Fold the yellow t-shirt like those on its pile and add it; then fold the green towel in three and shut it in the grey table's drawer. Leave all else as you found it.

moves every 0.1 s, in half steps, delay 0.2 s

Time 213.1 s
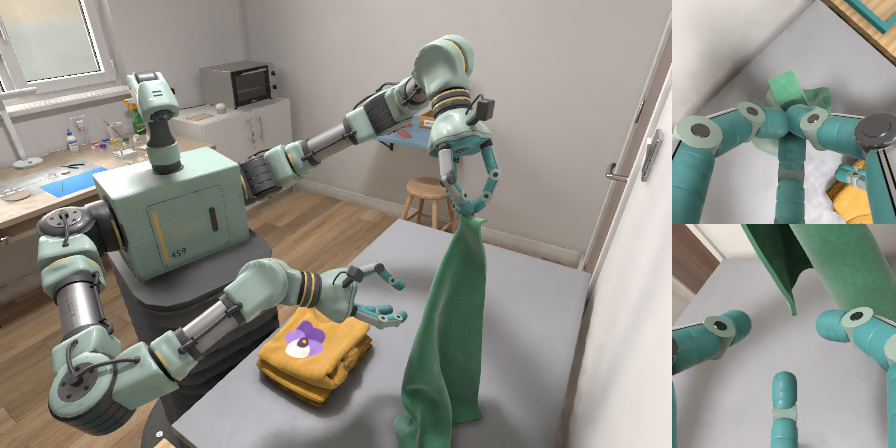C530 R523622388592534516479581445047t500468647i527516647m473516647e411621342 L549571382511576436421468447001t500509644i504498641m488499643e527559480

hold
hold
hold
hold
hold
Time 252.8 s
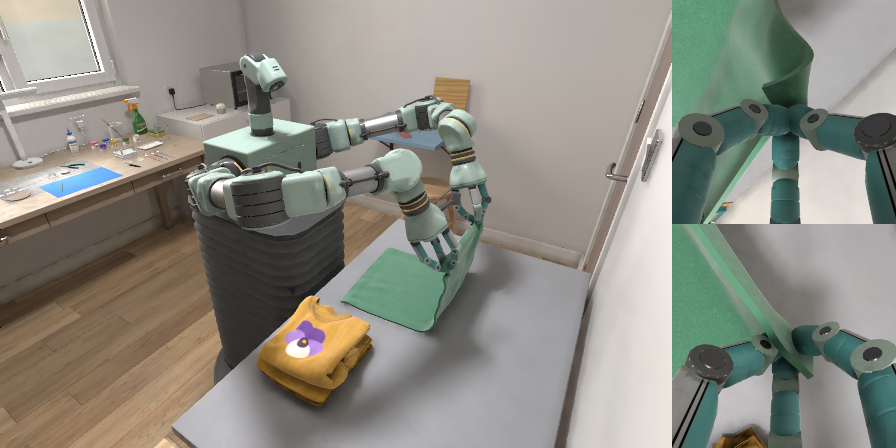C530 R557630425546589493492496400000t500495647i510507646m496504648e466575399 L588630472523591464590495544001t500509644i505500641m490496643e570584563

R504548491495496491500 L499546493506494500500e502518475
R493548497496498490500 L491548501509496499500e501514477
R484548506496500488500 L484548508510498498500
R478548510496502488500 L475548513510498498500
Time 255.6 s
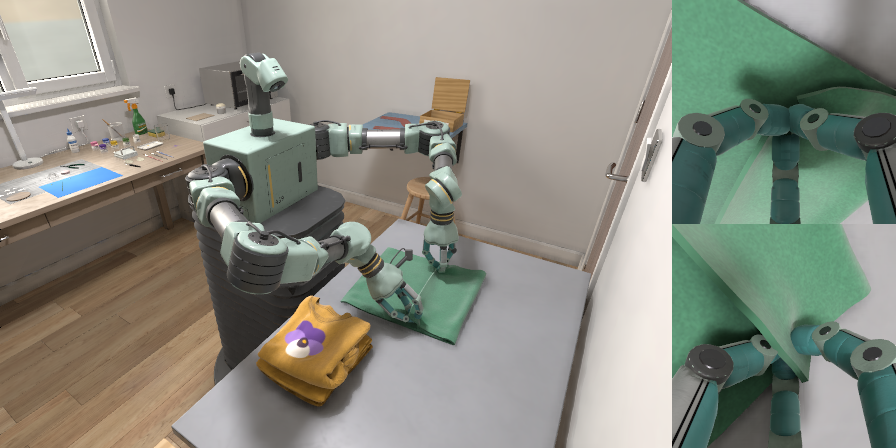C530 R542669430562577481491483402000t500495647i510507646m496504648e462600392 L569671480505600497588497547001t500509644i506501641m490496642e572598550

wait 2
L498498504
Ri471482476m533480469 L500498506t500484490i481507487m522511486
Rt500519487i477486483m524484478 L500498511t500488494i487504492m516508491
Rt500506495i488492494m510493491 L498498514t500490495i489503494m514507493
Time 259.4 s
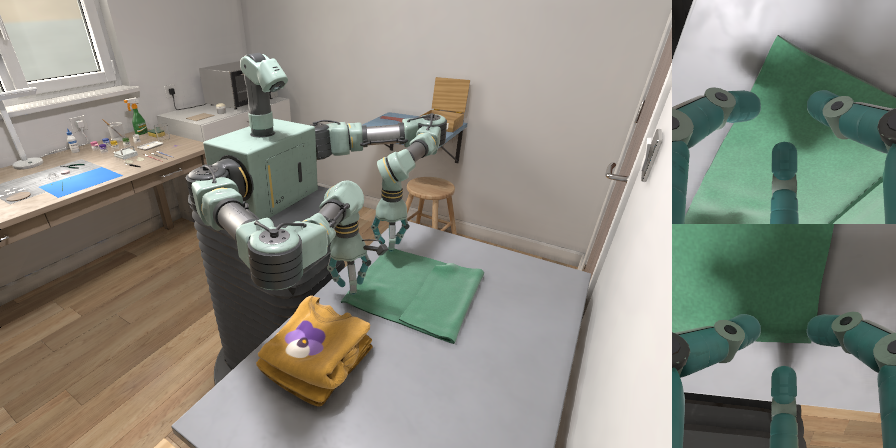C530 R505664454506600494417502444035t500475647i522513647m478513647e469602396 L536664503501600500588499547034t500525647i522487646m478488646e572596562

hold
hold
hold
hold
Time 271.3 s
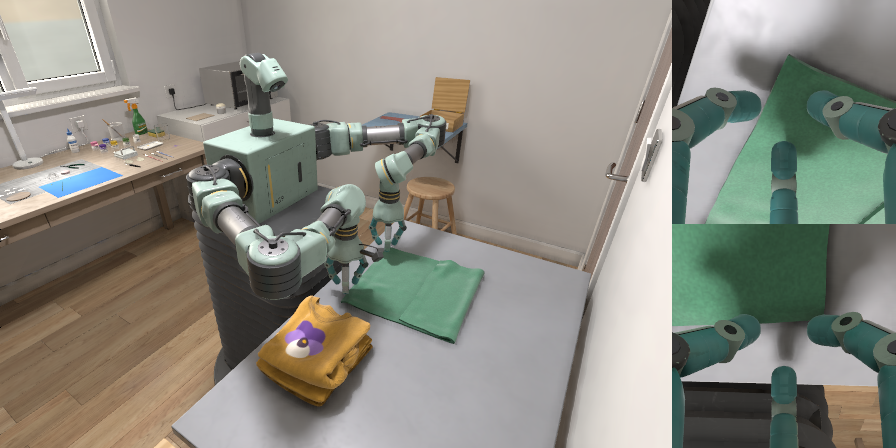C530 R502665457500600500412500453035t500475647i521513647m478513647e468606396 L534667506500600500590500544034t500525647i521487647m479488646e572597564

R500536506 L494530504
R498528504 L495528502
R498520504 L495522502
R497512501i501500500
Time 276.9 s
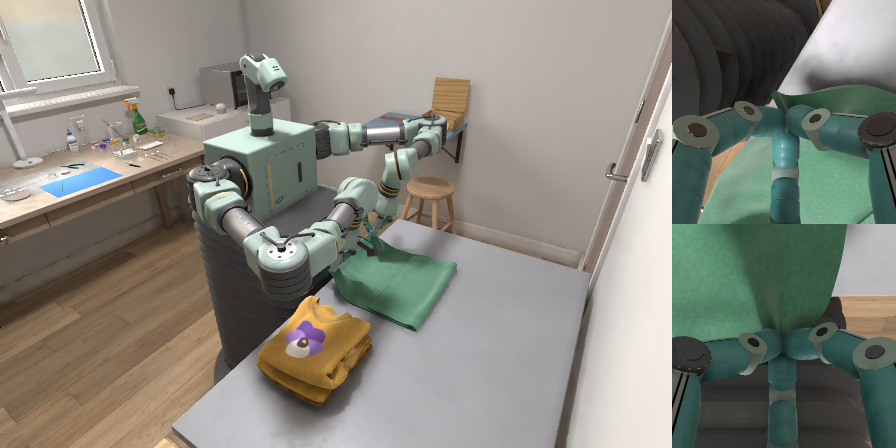C530 R495656467474595519411484456001t500491643i508504642m493503642e472609399 L524656509474595519588516544001t500510643i506496642m492497642e572596560

R553458462 L555460462503500503500
R555462458503500503500 L556462459
R557466457 L557466457504500502500
R560470456501500503500 L560470456502500501500
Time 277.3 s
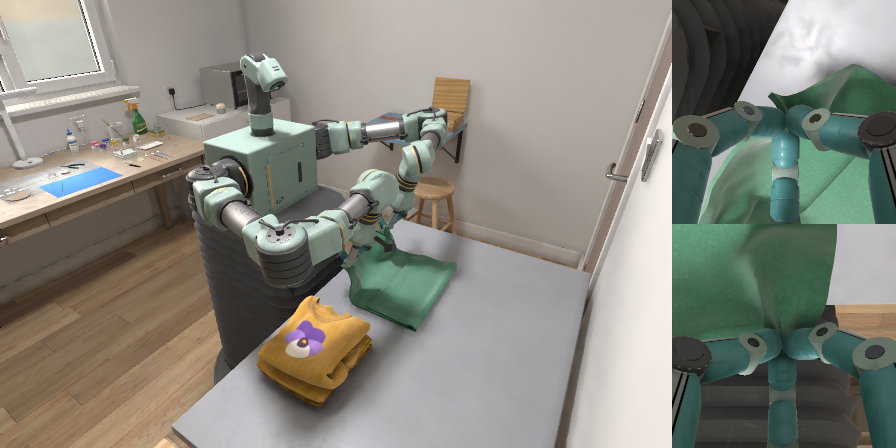C530 R505649461472594520412483456001t500491643i508504642m493503642e473601399 L534649503471594521588517544001t500510643i506496642m492497642e572590558

R560478456501500503500 L560476456503500503500
R559488458502500501500 L559488458
R559500458504500500500 L556500459501500503500
R557512457504502500500 L556512460502500501500
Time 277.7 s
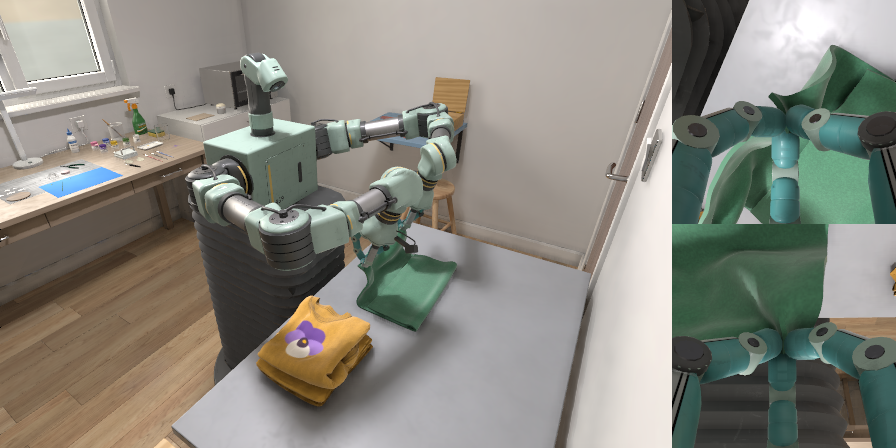C530 R514644455470593521412482456001t500491643i508504642m493503642e475594401 L543644497470593522588518544001t500510643i506496642m492497642e570585553

R557522457506502500500 L554522460502500501500
R554528460507502499500 L553530462502500501500
R553534462507500499500 L550534464501500503500t500483490
R550538464505500498500 L547538466501500503500
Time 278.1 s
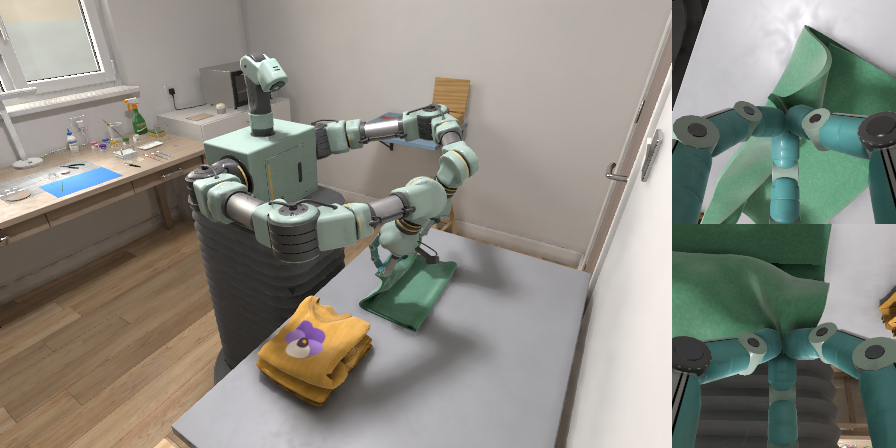C530 R526647446469592525412482456001t500491643i508504642m493503642e478593404 L554646489468592523587519545001t500510643i506496642m492497642e569585546

R547542466505502498500 L544542468501500503500i479513483
R544546467505502498500 L542546468502500501500m523512483
R542550468507502499500 L540550471504500502500
R538552471507500499500 L538550472
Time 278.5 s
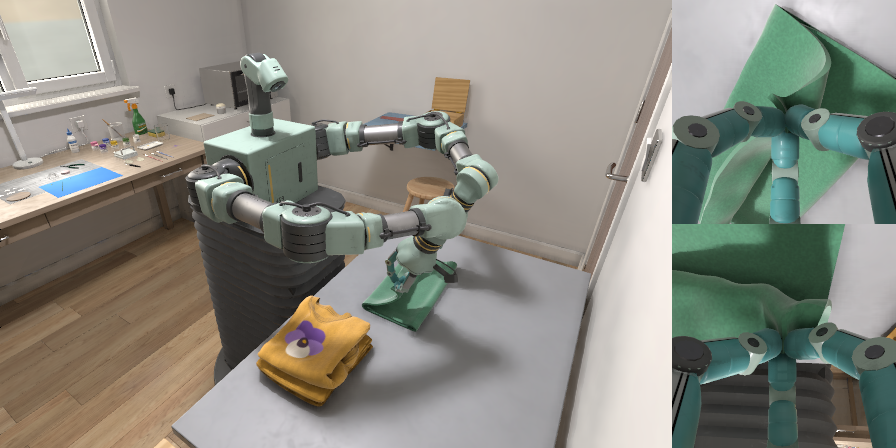C530 R534652441470591528412484456001t500491643i508504642m493503642e483596407 L562652483466591524587521545001t500509643i506496642m492497642e568588538

R532550475507500499500 L533550477501500503500
R526542479 L527542481
R522536483503502499500 L521536485
R516528487501502498500 L516528487
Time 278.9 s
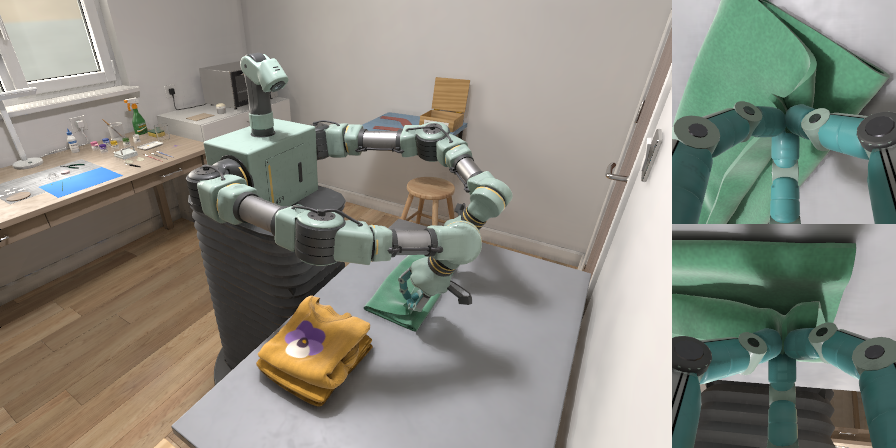C530 R542662435470589533411487455001t500491643i508504642m493503642e488601413 L570662478464590526587521545001t500510643i506496643m492497642e566594529

R510524491502502496500 L513524490501500498500
R504516495 L507516494
R502508496501500498500
hold
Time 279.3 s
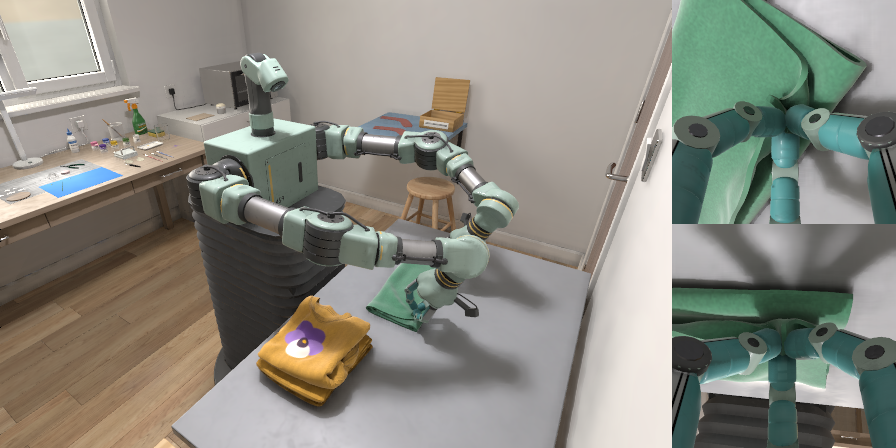C530 R545668433471589535411488456001t500491643i508504642m493503642e492605417 L573668476464590526587522545001t500510643i506496643m492497642e564598524

hold
hold
L497498501
hold
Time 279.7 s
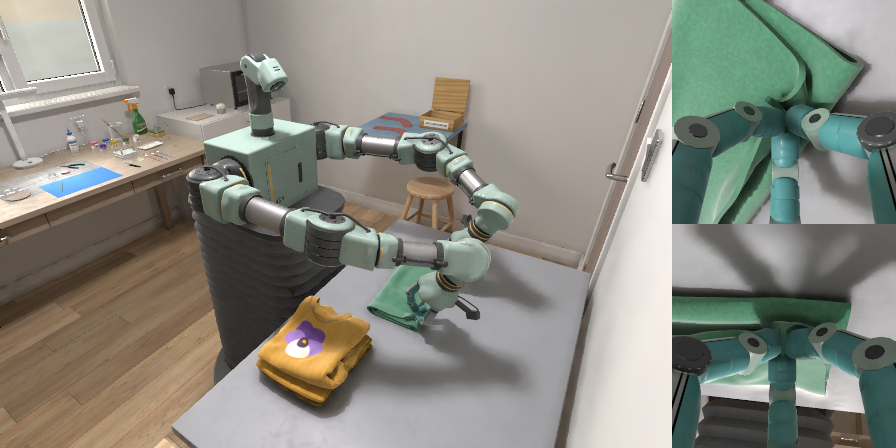C530 R546669432471589535411489456001t500491643i508504642m493503642e492606418 L573668475465590526587521545001t500510643i506496643m492497642e564599522

hold
R494498504
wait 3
R490496504 L497498503
R485496505t500516491i480489486m520490486 L498498506t500485491i481512485m521511485
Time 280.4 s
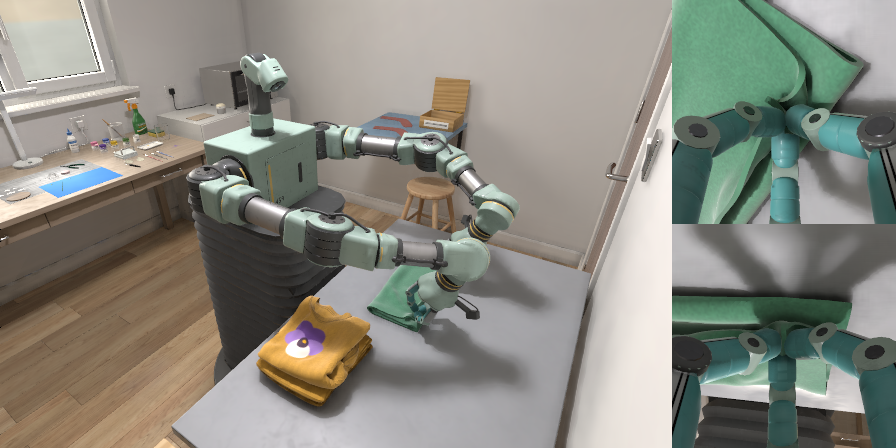C530 R546669432471589535411489456001t500491643i508504642m493503642e492606418 L573669475465590526587521545001t500510643i506496643m492497642e564599522

R481496503t500513493i483491489m517492489 L500496511t500488493i484510488m517509489
R483496499t500512494i485492491m515493490 L502496512t500489495i486509490m515508491
R484496497t500507496i490495495m509496494 L503494514t500494497i492505494m510505495
R485496494t500497500i501501500m499502500 L505496515t500503501i503499501m499498501
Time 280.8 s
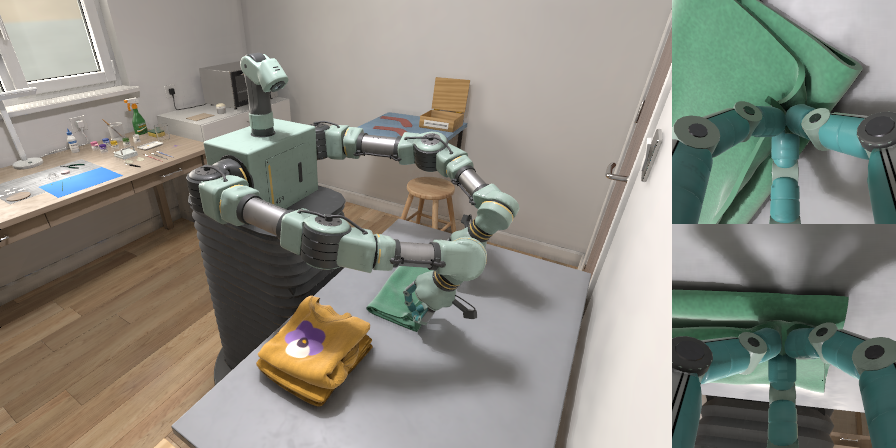C530 R544669433471589535411489456001t500490644i508504642m493503643e491606416 L574669476465590526587521545001t500510643i506496643m492497642e564599523

R486494492t500484503i514509504m485510504 L505494515t500516502i516491503m486491503
R488494493t500483503i516510504m483511504 L505494513t500517502i518490503m484490503
R490492494t500485502m485509503 L505490509t500513502m485492503
R492490492t500495500m494504501 L506488507t500505501i506497501m494496501
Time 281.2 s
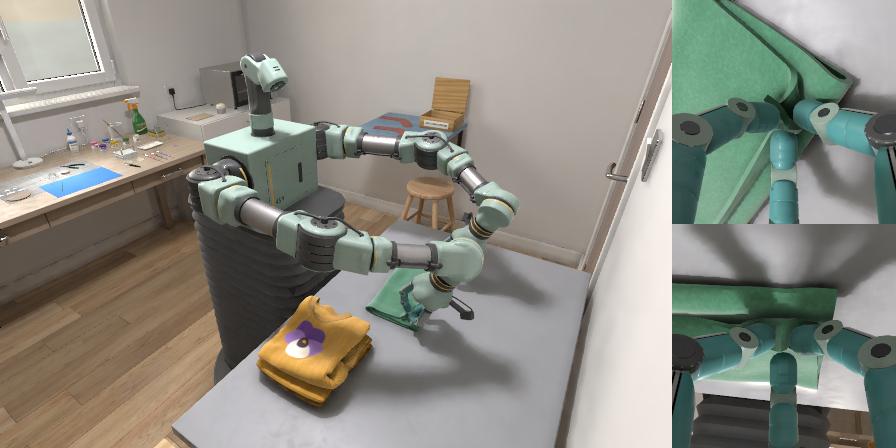C530 R542668431471589535411489456018t500481646i514508645m486508645e489605413 L575668478465590526587521545019t500520645i514491645m486492645e565598525

R492484494496500494500 L504484506496500494500
R487478495490500487500t500501500i501500500 L501480507490500487500
R480468496486502481500i499500500 L497470507486500481500t500499500
R474458495485502479500e450488449 L494462510484500480500t500499500
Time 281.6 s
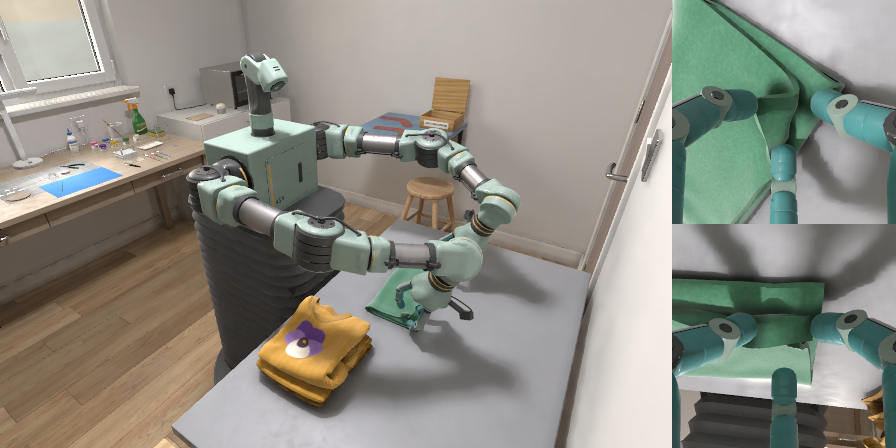C530 R541667430473590534411490456039t500472646i524514647m476514647e487604412 L576667479466591525587520545039t500528647i524486646m476486647e565597526

R467448497487502479500 L494452510485500479500
R463442495487502479500 L495446513485500479500
R455434494486502481500 L492438514486500481500
R450426494486502481500 L491432516486500481500
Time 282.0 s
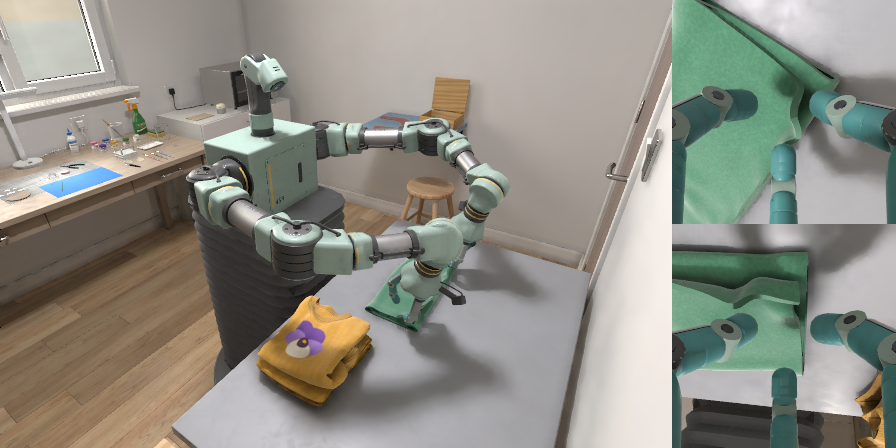C530 R537660429484595526410497457038t500473647i523514647m477514647e478601403 L576661480477596517589513543038t500527647i523486646m476486647e568592536

R443416496486502481500 L488424519486500481500
R441414497486502481500 L488424519486500481500
R455436498 L489442515490500487500
R475466498 L492468508
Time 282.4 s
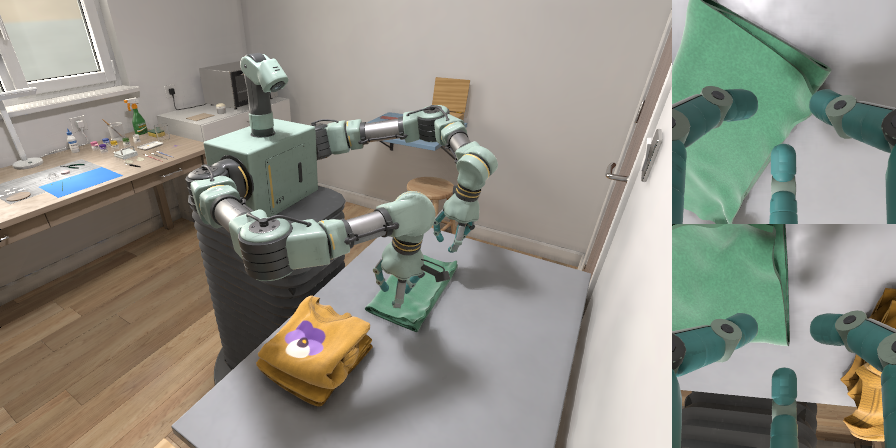C530 R530648428496598518409504459038t500473647i523514647m477514647e467595395 L575649483489599509590506542038t500527647i523486646m476486647e570585546

hold
R500498500
L497500501500500500500
L497498503
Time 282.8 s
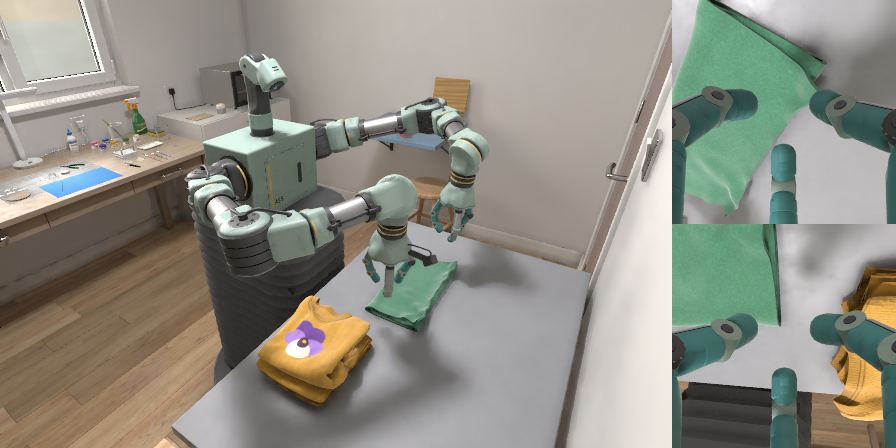C530 R525642427500599515409507459038t500473647i523514647m477514647e460591392 L575644484493600505591504542038t500527647i523486646m476486647e569581551

hold
hold
hold
R500498500
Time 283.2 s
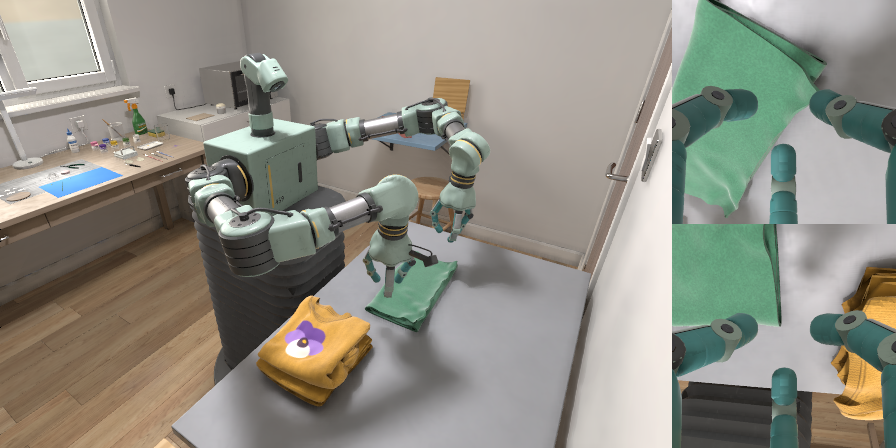C530 R525642427500599515409506459038t500473647i523514647m477514647e460591392 L575644484493600505591504542038t500527647i523486646m476486647e569581551

R500498500
R500498500
hold
hold
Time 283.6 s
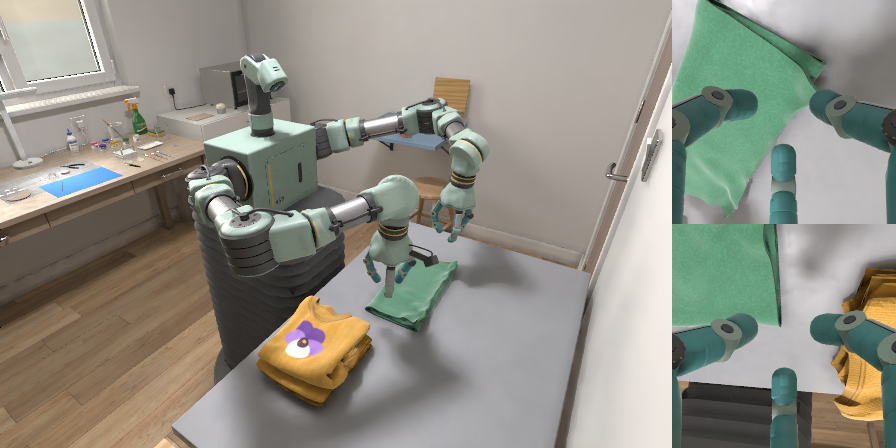C530 R526642427500599515409506459038t500473647i523514647m477514647e460591392 L575644484493600505591504542038t500527647i523486646m476486647e569581551

R490494483493498491500t500499500i502500500m499501500 L474516469499500497500t500502500i501499500m499500500
R482490464487496484500t500497500i503501500m497501500 L451534440t500503500i503499500m497499500
R476488449483494478500 L432548419498498495500t500503500
R474488443483494478500t500496500i503502500m497502500 L433548418496498494500t500503500i503498500m497498500
R475488446483494478500 L439548424496498494500
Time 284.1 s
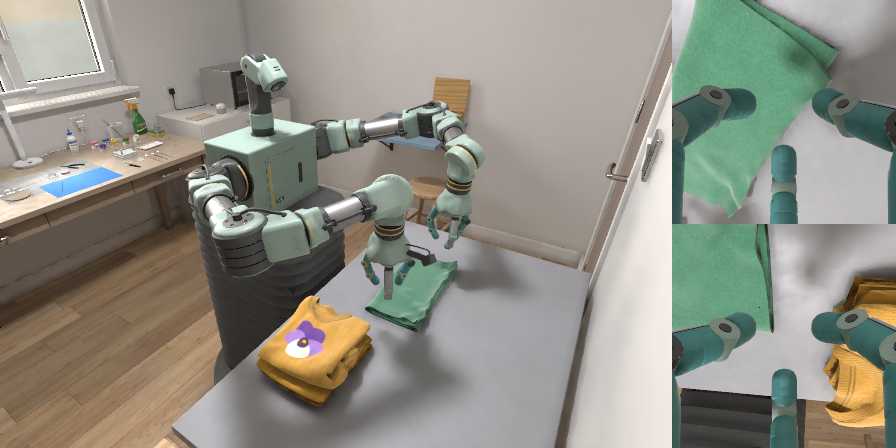C530 R525641425503599512410508458041t500472647i525514647m476514647e458590390 L572647480494600505591504542041t500529647i524486646m476486647e569583547

R477488447483494478500t500497500i503502500m497502500 L445546434495498496500t500503500i503498500m497498500
R477488447481494477500 L452544443495498496500i502499500m498499500
R475488446481494479500t500497500i503502500m497501500 L459542453495498496500t500503500i503499500m497499500
R474488448481494479500m498501500 L467540465495498496500i502499500m498499500
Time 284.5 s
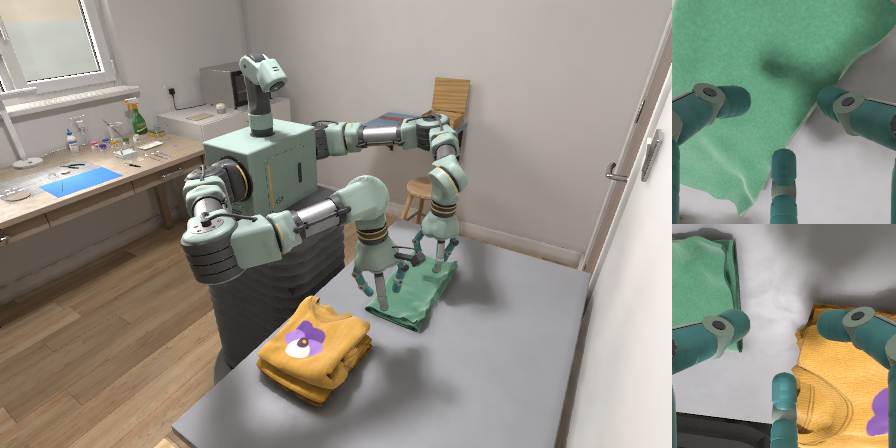C530 R521640415517599503413516453048t500468647i528516647m472516647e447590386 L561655466497600504590501543048t500532647i527484646m472484647e567588534

R476488449481494479500t500497500i503502500m497502500 L478536475495498496500
R477488447483494478500i502501500 L487536486
R477488447483494478500t500497500i503501500m497502500 L492536492
R477488447483494478500i502501500m498501500 L495536496
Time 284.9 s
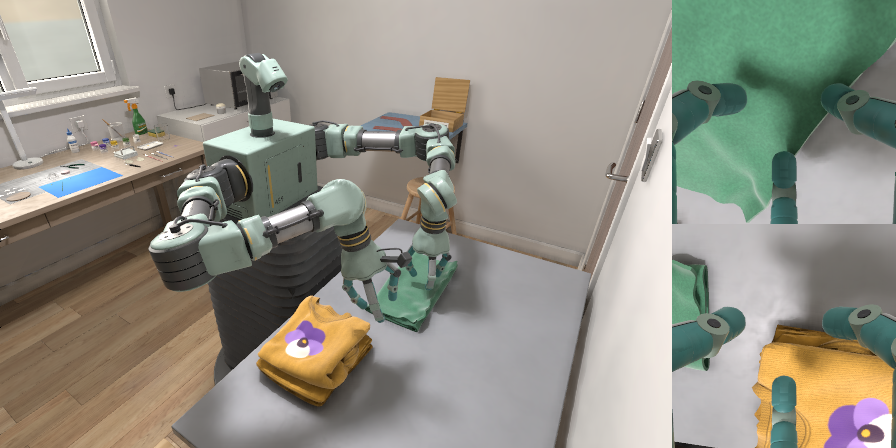C530 R517638403531595492418522447056t500464647i531518647m469518647e436590383 L555663458500600501590500545053t500535647i530483647m470483647e566594527

R477490447481494477500t500497500i503502500m497501500 L496534498
R477490447481496477500m498501500 L496526500
R476490449481494477500t500497500i503502500m497502500 L497520501
R476488449481494479500
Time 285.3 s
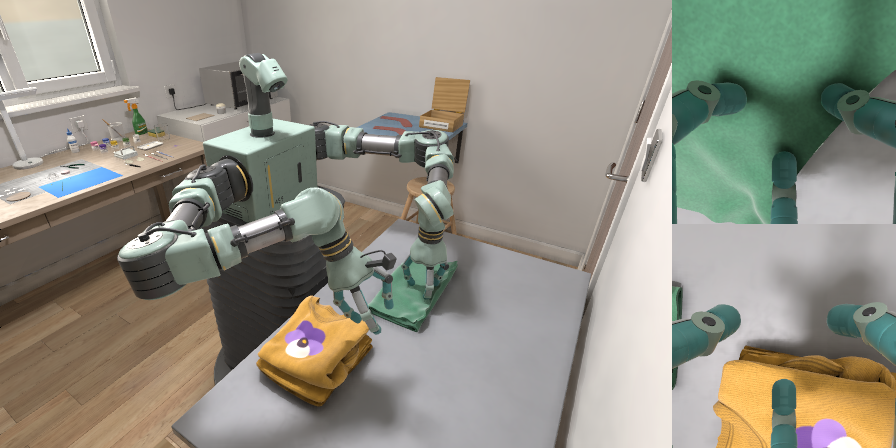C530 R514636394544588484423528442062t500461647i534520647m466519647e423593381 L554670457500600501590500545054t500535647i530483647m470483647e565598525

R478488449483494480500
R484492465488496486500 L498506504
hold
Lm500498501
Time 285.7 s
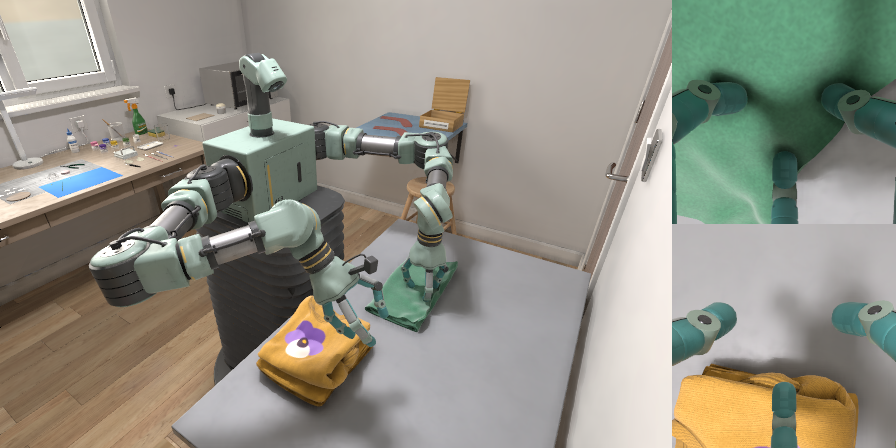C530 R510634384555580477429531437067t500459647i536521647m464521647e412596381 L554671457500600500590500545053t500535647i530483646m470483646e565599525

Li500498501
Lm499498501
R499498502
hold
L487506521
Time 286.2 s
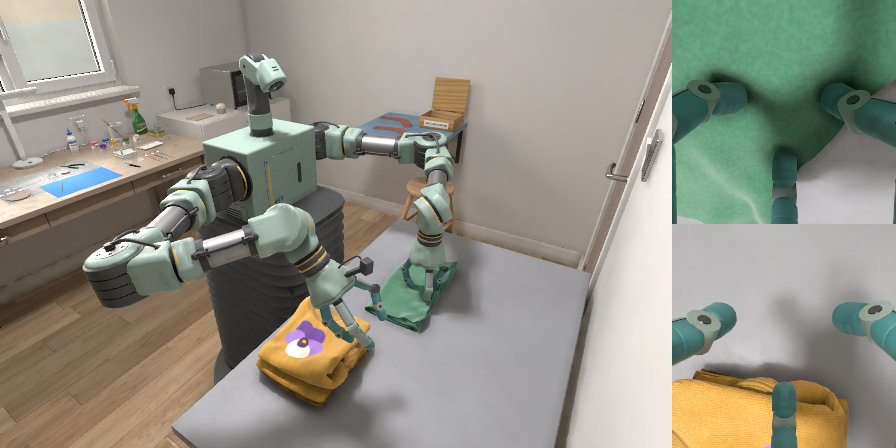C530 R510634383557579476430531436067t500459647i536521647m464521647e409597381 L554671457500600500590500545053t500535646i530483647m470483646e565599525

L466506549
L446506577m499497500
L435504592502502501500i502498501
L437504593t500501501i503498501m501497501
L439504587t500502501i504498501
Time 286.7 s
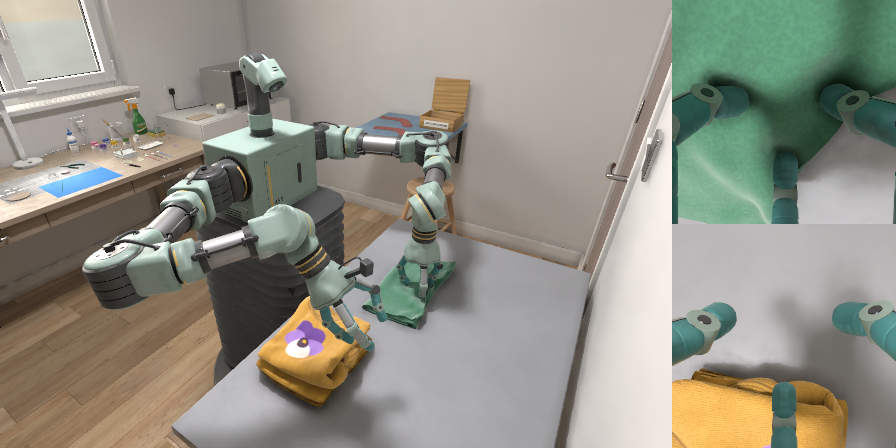C530 R510635382557579476430531436067t500459647i536521647m464521647e408597381 L550671462501600500590500544052t500534646i528483646m468483647e567599530

L444506581m502498501e513502542
Re503504499 L447506575i505499501
L453506571i505499501
L454506568t500502500i505499501
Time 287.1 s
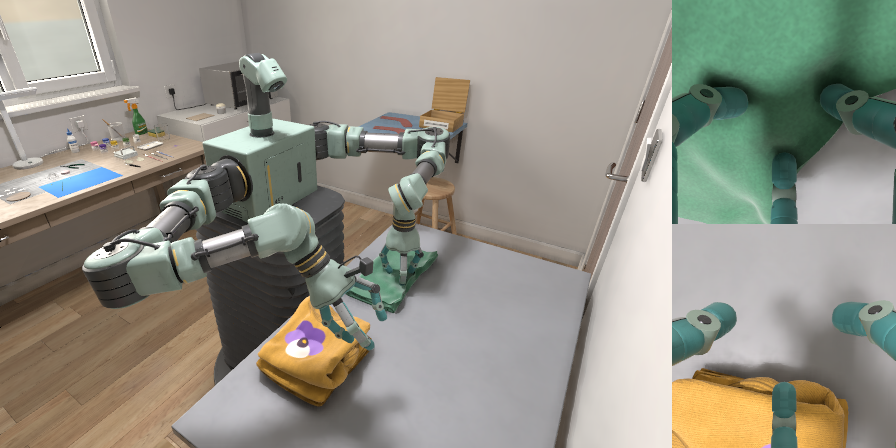C530 R510634383557579476430531436067t500459647i536521647m464521647e408597381 L540671476501600499590500544053t500534647i528482646m469482647e570600538

L458504563502502501500i505499501m502499500
L463506556i505499501
L468506550t500502500i505499501
L471506544
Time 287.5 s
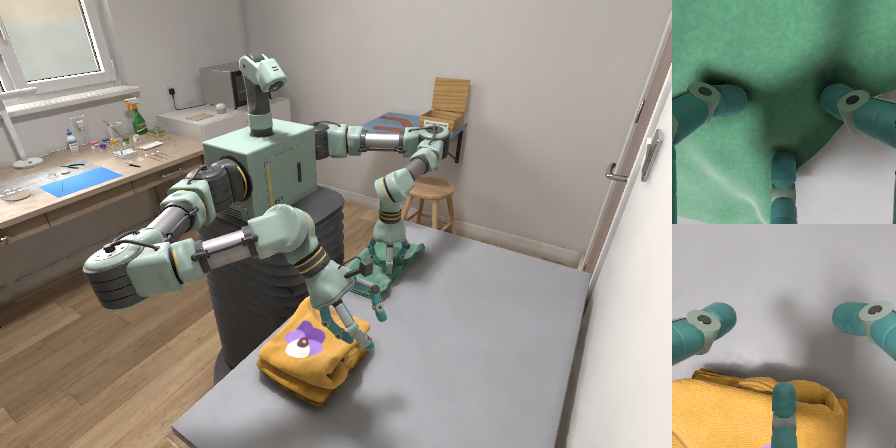C530 R510634383557579476430531436067t500459647i536521647m464521647e409598381 L532671486501600499590500543054t500535647i530482646m469482647e571600544

L476504537
L480504533m501499500
L485504526504502502500e499500502
L487506521e500500500
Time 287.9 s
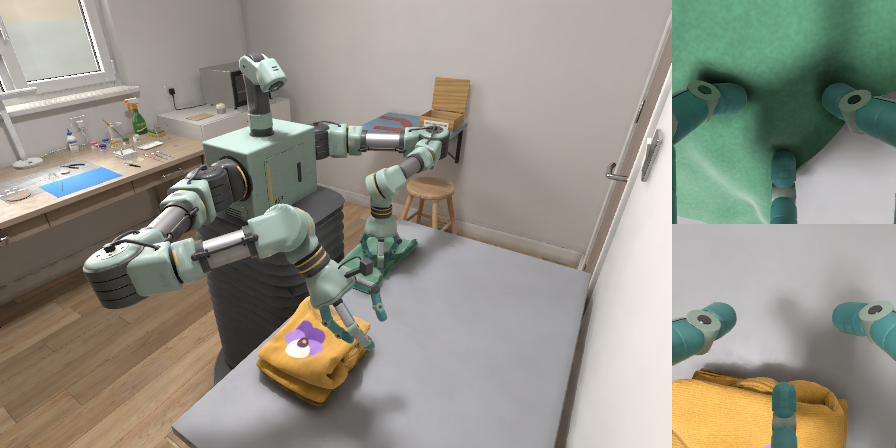C530 R510634383557579476430531436067t500459647i536521647m464521647e409598381 L528671492501600499590499543054t500535646i530483646m470482647e571601547

L492504514502502501500t500501501
hold
L497504507m500498500
hold
